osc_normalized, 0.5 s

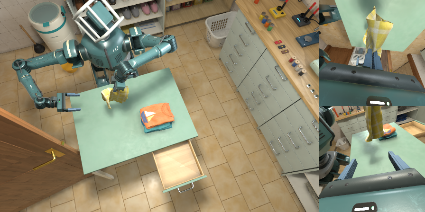R 360 -245 1007, 5 93 -37, 100 -4 2, 92. L 390 5 1114, -2 -43 -90, 100 -8 1, 3. Base. Camera 1015 108 2184, -39 10 -92, 26 97 0

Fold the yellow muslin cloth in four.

[0.163, 0.212, 0.128, 0.149, 0.002, 0.028, -0.87, 0.000, 0.000, 0.000, 0.000, 0.000, 0.000, 0.97, 0.000, 0.000, 0.000]
